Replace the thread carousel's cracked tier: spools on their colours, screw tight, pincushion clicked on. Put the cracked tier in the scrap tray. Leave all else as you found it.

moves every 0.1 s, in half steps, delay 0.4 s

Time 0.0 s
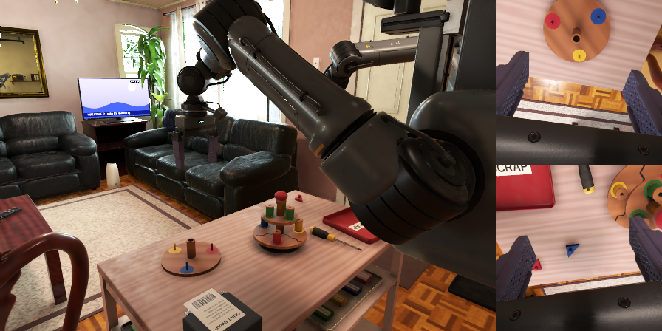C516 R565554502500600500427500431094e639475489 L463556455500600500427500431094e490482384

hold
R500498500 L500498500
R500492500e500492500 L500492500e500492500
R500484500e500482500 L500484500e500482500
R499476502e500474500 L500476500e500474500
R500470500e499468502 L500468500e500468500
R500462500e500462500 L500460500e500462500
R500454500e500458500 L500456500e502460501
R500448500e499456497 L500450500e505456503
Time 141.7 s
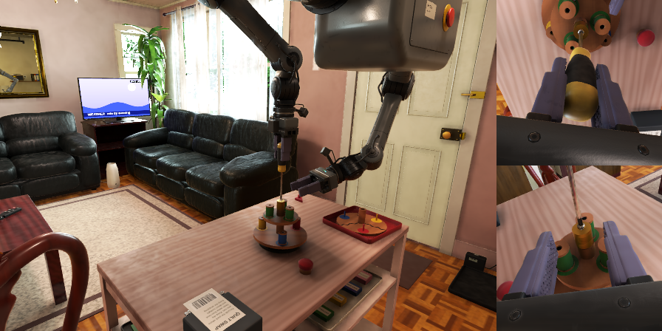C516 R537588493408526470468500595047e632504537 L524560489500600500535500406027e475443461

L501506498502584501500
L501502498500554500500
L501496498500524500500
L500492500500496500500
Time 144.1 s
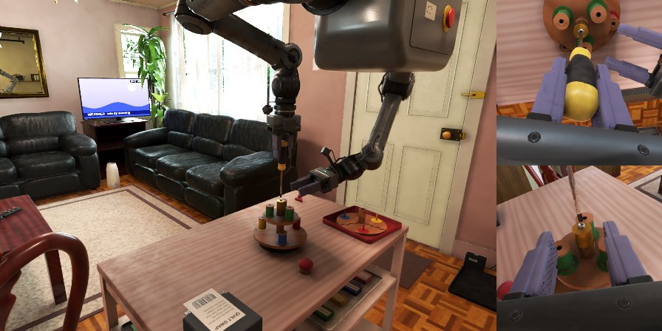C516 R537588493408526470468500595047e631503537 L525559488499600499588501548027e467459457

L502500501500390500500e500504500
L501500503500398500500e500506500
L500500500500412500500e498496499
L500498500500442500500
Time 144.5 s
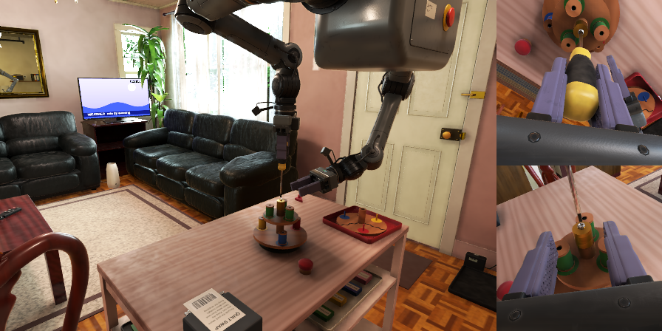C516 R537588493408526470469500595047e631503537 L525559489500600499520501598027e467460457

L500500500500470500500
L500500500500488500500
hold
hold
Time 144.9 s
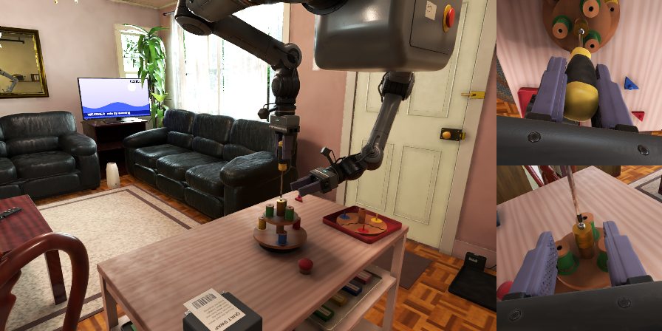C516 R537588493408526470469500595047e631504537 L525559489500600499446501584027e467460457

L500502500
L502504501
L502510501500504500500
L500514500500512500500
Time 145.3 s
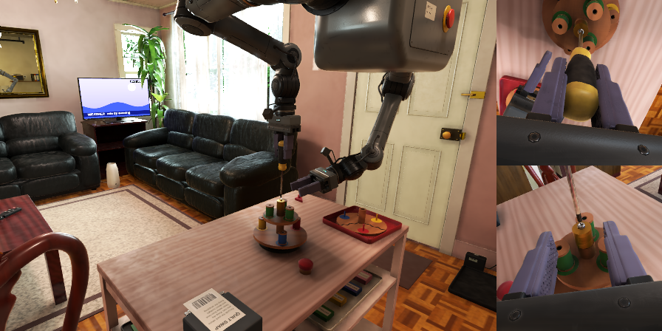C516 R537588493408526470469500595047e632504537 L525559489500600499435501576027e467461457

L500510500500536500500e508490506
L500508500500564500500e508480506
L499508497500590500500e511476510
L499508497502606501500e511470510
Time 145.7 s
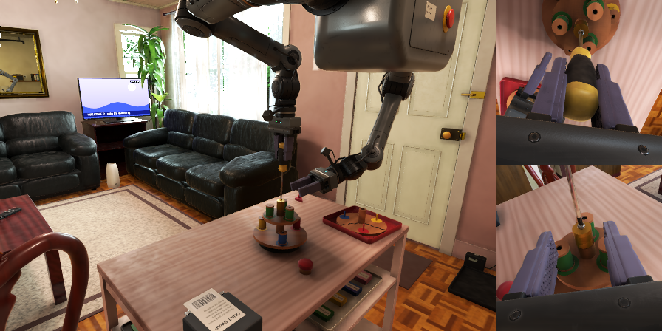C516 R537588493408526470469500595047e632504537 L525560489500600499437501578027e467461457

L499508497502612501500e517468510
L498508499500614500500e515466509
L498508499500614500500e520470509
L498508499502616501500e518466509
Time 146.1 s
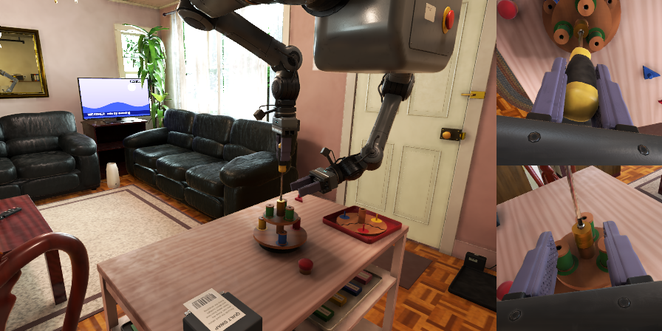C516 R537588493408526470469500595047e632504538 L525561489500600498486502599027e469457458

L498508499503614499500e521466508
L497508501503614499500e514480504
L499508502502614501500e505496503
L499508502502614501500e500504500
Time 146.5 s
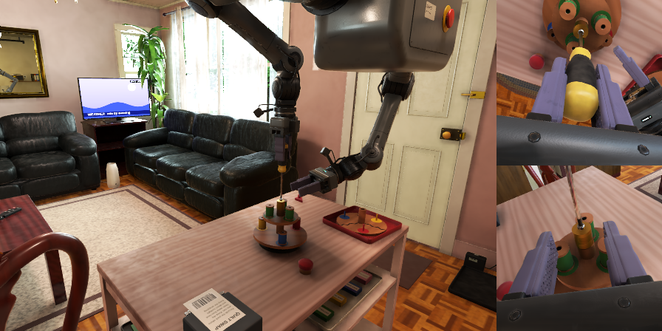C516 R537588493408526470469500595047e631504537 L525561489499600498566502575027e472449460

L499508502503614499500e500502500
L499508502503614499500e498502499
L501506503503616499500e498506499
L501506503500616500500e500504500
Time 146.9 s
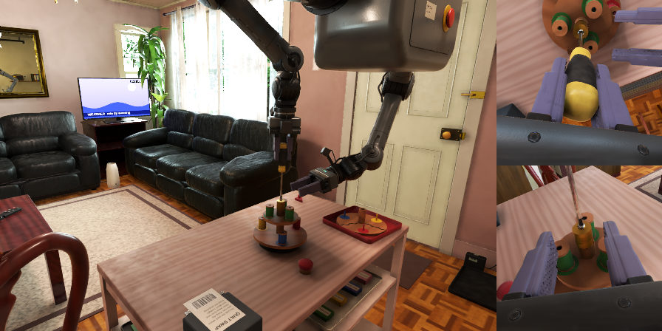C516 R537588493408526470469500595047e631504537 L525561489499600500600501498027e475444461

L501506503501614498500e492510498
L502506501501614498500
L502506501501614498500e500500500
L502506501501614498500e500500500
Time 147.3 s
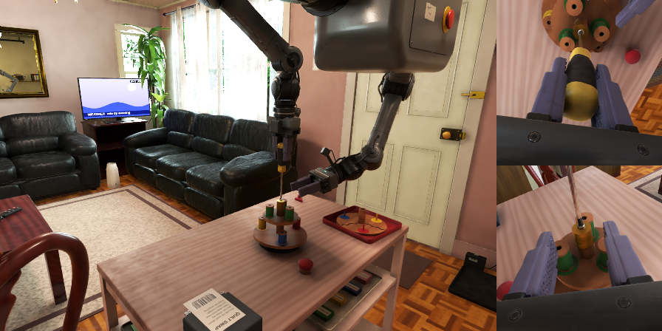C516 R537588493408526470469500595047e632504538 L524561489499600500563501422027e475443461

L503506499503612499500
L503506499503604499500
L503506499500580500500
L502504501500554500500
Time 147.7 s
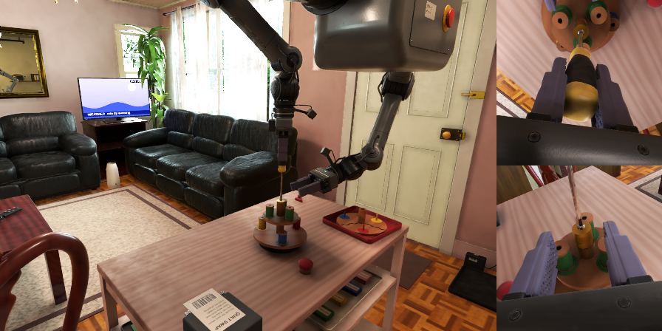C516 R537588493408526470468500595047e631504537 L525561489500600500482500402027e475443461

L503496499500526500500
L500490500500502500500
L500490500500470500500
L497494501500440500500
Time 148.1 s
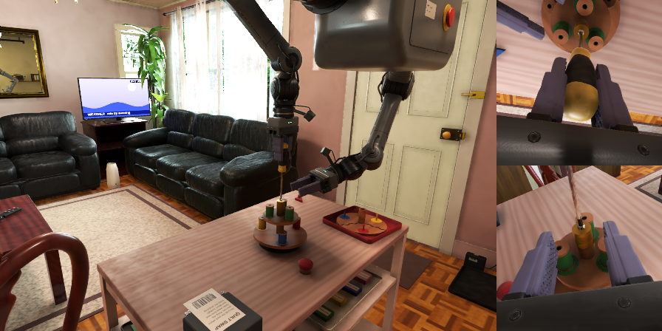C516 R537588493408526470468500595047e631503537 L525561489501600500424501435027e479438462

L500498500500416500500
L497500501502398501500
L498500499502390501500
L498500499500386500500
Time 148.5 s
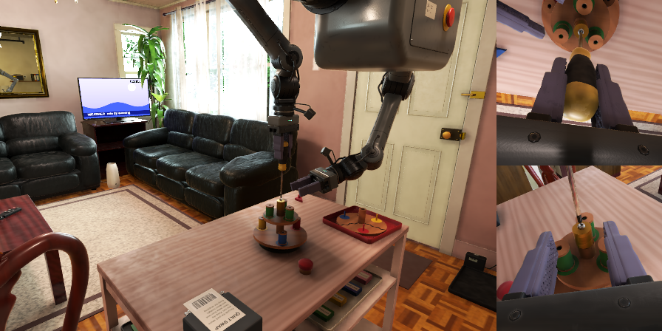C516 R537588493408526470469500595047e631503537 L525559489501600500431501428027e479437462

L498500499500388500500
L499500497500388500500
L501500498500388500500
Re502500501 L501500498500388500500e489528495
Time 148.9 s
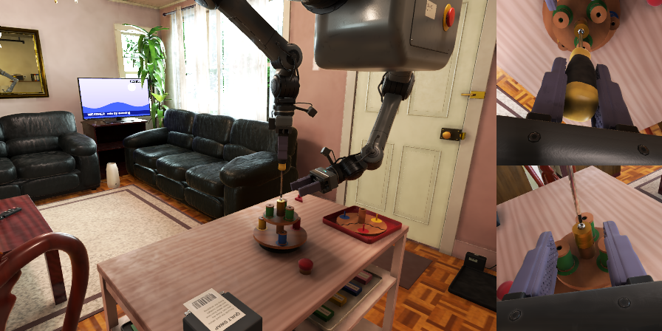C516 R537588493408526470469500595047e631503537 L524559489500600501502501400027e473444460

L500500500500388500500
Re502500501 L501500498500386500500e496518498
L501500498500386500500
L501500498499388502500
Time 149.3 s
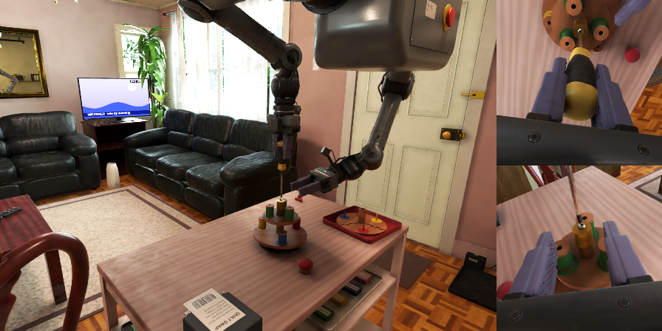C516 R537588493408526470468500595047e631503537 L524559489500600501577501436027e469452458

L501500498499388502500e500518500
L503500499500388500500e500504500
L502498501500388500500e500496500
L502500501500386500500e500496500
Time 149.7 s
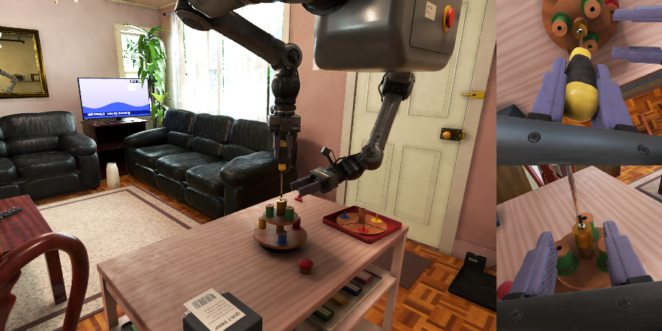C516 R537588493408526470469500595047e632504537 L524559489499600500598501518027e467457457

L502500501500386500500e500506500
L502498501500388500500e500500500
L502500501500390500500e500502500
L502500501500394500500e503496504
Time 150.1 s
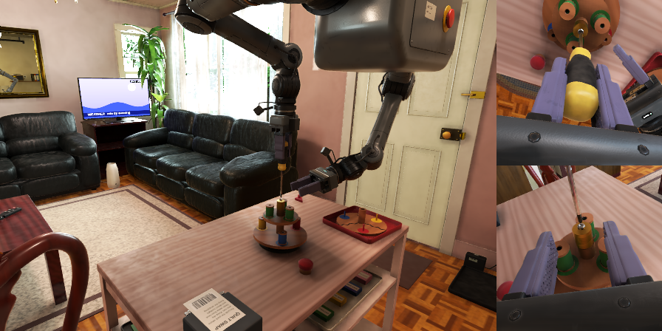C516 R537588493408526470469500595047e632503537 L525559489499600499550501586027e467459457

L500500500500416500500e503496504
L499498502500440500500
L500500500500468500500
L500500500500490500500
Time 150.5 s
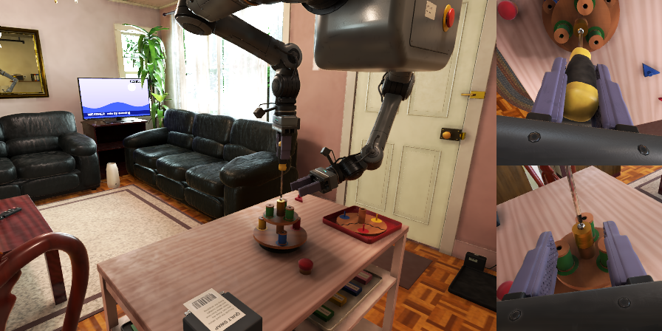C516 R537588493408526470469500595047e632503537 L525559489500600499468501595027e467460457

hold
hold
L500502500
L500504500
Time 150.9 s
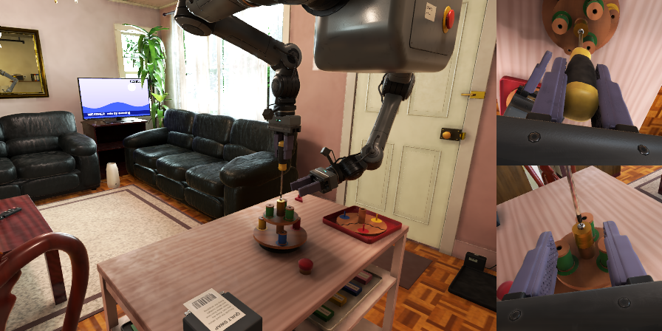C516 R537588493408526470469500595047e632504538 L525559489500600499435501576027e467460457

L500510500500504500500
L500514500500512500500
L500510500500538500500
L500508500500566500500
L499508497500590500500e513474510
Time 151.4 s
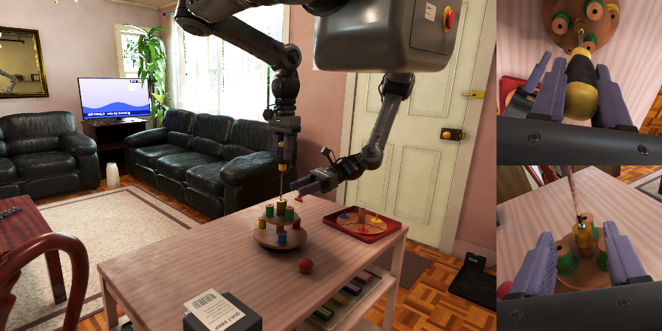C516 R537588493408526470469500595047e632504538 L525560489500600499435501576027e467461457

L499508497502604501500e513468510
L499508497502612501500e517468510
L498508499502614501500e515464509
L496508498503614499500e516464508
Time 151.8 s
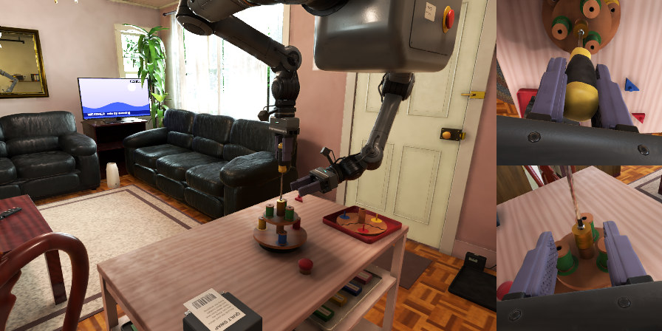C516 R537588493408526470469500595047e632504537 L525561489500600498459502591027e468460458

L498508499502614501500
L498508499502614501500
L498508499502614501500e515482505
L497508501502614501500e510490502
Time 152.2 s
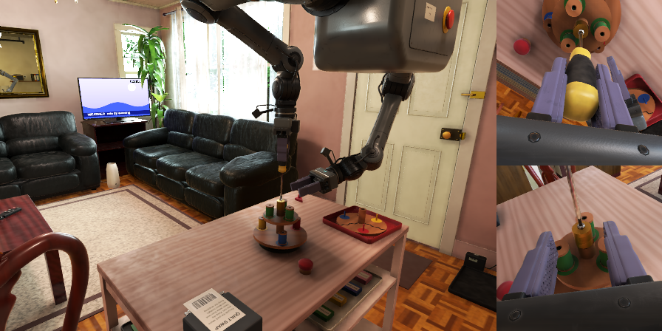C516 R537588493408526470469500595047e632504537 L525561489499600498539502592027e471451460

L497508501502614501500e500504500
L499508502502614501500e496506500
L499508502500614500500e494508499
L499508502501614498500e500498500
